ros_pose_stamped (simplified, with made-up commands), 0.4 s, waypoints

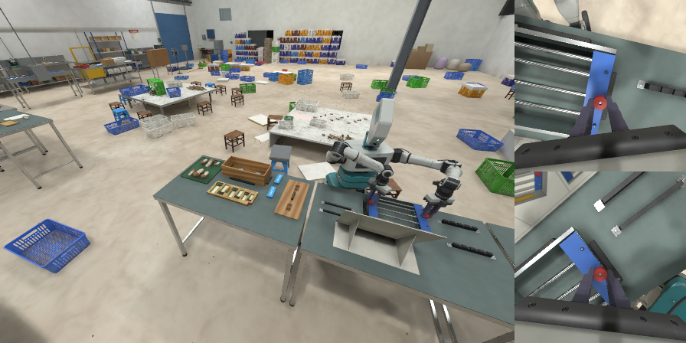R 381 -59 70, 0 0 -100, -93 -36 0, 29. L 506 220 70, 0 0 -100, 6 100 0, 29. Base. Camera 1275 -834 1007, -80 1 -59, 2 100 -1
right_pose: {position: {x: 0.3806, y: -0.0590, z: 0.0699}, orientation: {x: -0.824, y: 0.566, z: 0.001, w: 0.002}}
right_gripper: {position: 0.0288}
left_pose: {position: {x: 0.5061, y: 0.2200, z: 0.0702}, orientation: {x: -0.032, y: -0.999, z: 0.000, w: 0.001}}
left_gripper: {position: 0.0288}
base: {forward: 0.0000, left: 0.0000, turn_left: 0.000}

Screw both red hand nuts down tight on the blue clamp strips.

right_pose: {position: {x: 0.3813, y: -0.0597, z: 0.0709}, orientation: {x: -0.657, y: 0.754, z: -0.003, w: 0.002}}
right_gripper: {position: 0.0198}
left_pose: {position: {x: 0.5061, y: 0.2198, z: 0.0711}, orientation: {x: -0.282, y: -0.959, z: 0.000, w: 0.001}}
left_gripper: {position: 0.0198}
